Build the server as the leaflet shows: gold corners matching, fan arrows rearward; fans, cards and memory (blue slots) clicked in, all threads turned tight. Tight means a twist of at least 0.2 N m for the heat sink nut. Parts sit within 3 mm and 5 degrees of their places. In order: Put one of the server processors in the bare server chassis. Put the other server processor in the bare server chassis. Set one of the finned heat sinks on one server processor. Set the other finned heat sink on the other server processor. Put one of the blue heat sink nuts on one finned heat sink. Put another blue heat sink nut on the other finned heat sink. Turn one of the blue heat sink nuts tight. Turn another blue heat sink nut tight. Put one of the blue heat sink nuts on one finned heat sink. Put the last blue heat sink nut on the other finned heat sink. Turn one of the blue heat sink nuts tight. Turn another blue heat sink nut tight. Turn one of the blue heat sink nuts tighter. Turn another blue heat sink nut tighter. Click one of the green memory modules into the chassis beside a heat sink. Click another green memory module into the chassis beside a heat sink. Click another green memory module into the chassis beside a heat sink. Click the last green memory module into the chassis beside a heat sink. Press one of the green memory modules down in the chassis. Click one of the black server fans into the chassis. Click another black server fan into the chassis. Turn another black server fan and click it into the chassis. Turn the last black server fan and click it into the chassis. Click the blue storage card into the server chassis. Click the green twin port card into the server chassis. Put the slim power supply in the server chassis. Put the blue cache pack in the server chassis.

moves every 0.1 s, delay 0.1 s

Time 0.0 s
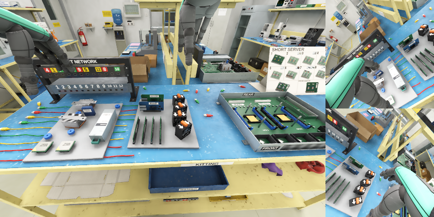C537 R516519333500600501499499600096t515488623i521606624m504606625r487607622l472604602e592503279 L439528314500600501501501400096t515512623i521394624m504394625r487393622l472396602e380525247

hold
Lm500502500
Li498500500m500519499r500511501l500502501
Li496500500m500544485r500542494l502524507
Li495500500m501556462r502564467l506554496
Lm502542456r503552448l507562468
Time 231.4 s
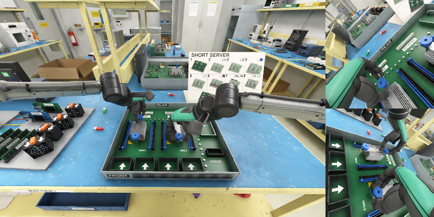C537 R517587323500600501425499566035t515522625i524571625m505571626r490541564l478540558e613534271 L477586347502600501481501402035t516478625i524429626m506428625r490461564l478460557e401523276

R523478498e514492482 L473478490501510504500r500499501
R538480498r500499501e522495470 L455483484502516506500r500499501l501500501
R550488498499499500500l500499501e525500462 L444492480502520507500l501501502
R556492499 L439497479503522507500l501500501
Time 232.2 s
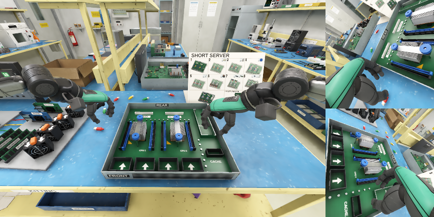C537 R549576322499600501424499565034t515522624i524571625m506571626r490540566l479539560e628534247 L442577335488599510441501419034t515478625i524429626m506429625r490460566l479461560e379528246

R542497499 L437501478505523507500
R528498500 L437501478506522506500
R513499500500500500500 L436501479506522505500e499518462
R503499500 L435500479506522505500e501517469
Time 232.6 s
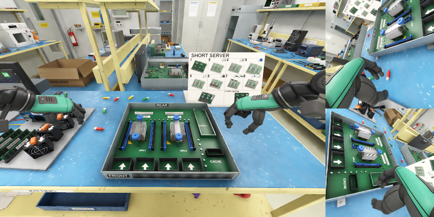C537 R567575322500600500423500564034t515522624i524571625m506571626r490540566l479539560e631535237 L416577326485596523419501442034t515478625i524429626m506429625r490460566l479461560e375537225

L435501478507523504500e502515477
L436501478507523504500e502510484
L435501478507522503500e501505493
L436503479507522503500e500502501
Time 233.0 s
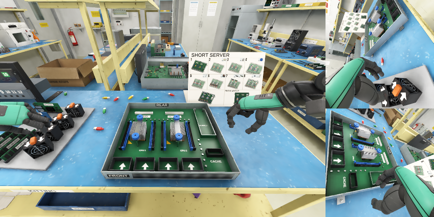C537 R568574322500600500423500564034t515522624i524571625m506571626r490540566l479539560e631535236 L390577317489592537404501471034t515478625i524429626m506429625r490460566l479461560e376544213

L438508479507522502500
L449516483505518501500
L468525490503511501500
L486526496
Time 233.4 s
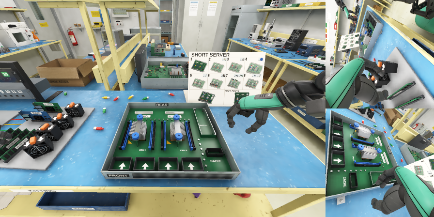C537 R568574322500600500423500564034t515522624i524571625m506571626r490540566l479539560e631535236 L366580309501587549400501500034t515478625i524429626m506429625r490460566l479461560e375543215

L496515498
hold
hold
hold
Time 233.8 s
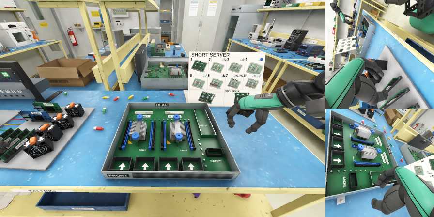C537 R568574322500600500423500564034t515522624i524571625m506571626r490540566l479539560e631535236 L363587308502587550400500504034t515478625i524429626m506429625r490460566l479461560e375543216

L501507499500501500500t500496500i500504500m500502500
L502514498t500494500i500507500m500505500
L502518498500501500500t500494500
L502518498t500494500i500507500m500505500
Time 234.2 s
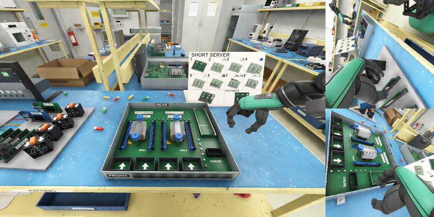C537 R568574322500600500423500564034t515522624i524571625m506571626r490540566l479539560e631535236 L363590308502587550400500505029t515475625i524432626m506430625r490460566l479461560e375543216

L501515499t500495500m500505500
L500512500t500499500i500502500m500501500
L500506500t501490497i499506498m500505498r500500499l500500499
L500502500t500499500i500500499m500502500r499500500l500501500
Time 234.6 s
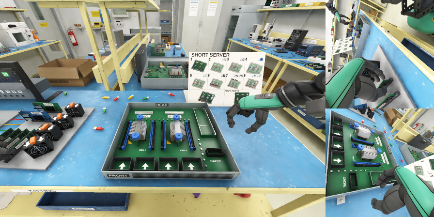C537 R568574322500600500423500564034t515522624i524571625m506571626r490540566l479539560e631535236 L363596308503587550400500505017t515469625i524438626m506436625r490460566l479461560e375543216

Lr499500500
Lt499503501r500500501
Ll501500500
hold
